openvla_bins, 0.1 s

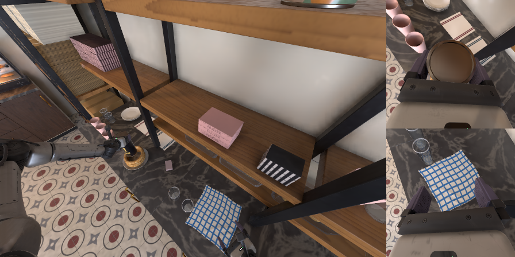R 166 476 585, -36 -15 92, 82 -53 24, 94. L -460 61 834, -12 -28 95, 99 -11 10, 78. Base. Head 29 49. Camera 954, 0 -66 -75

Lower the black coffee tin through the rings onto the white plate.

128 128 128 128 128 128 255 128 130 130 129 128 128 186 128 128 128 128 128
